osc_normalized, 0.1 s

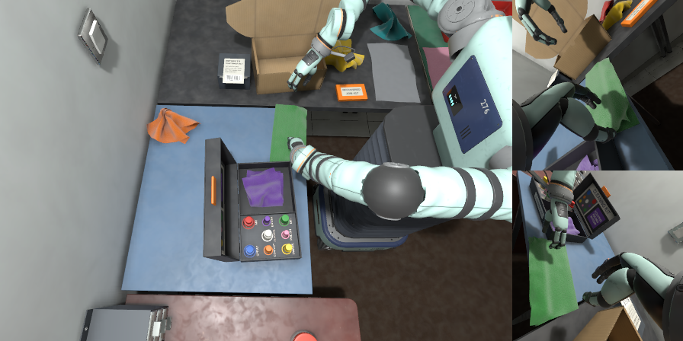R 441 -216 158, 8 4 -100, 84 54 9, 28, tips 13 19 105, 18 60 105, 3 59 105. L 453 -24 40, 1 -4 -100, -17 98 -5, 50, tips 13 -8 104, 17 -70 105, 3 -71 105. Base. Camera 600 379 870, -2 -39 -92, -100 1 2

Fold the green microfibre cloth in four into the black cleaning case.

[0.003, 0.000, 0.009, -0.010, -0.002, 0.016, 0.31, 0.000, 0.000, 0.000, 0.000, 0.000, 0.000, 0.000, 0.000, 0.000, 0.010, 0.001, -0.017, -0.007, 0.002, -0.016, -0.24, 0.000, 0.000, 0.000, 0.000, 0.000, 0.000, 0.000, 0.000, 0.000, 0.000, 0.000, 0.000]
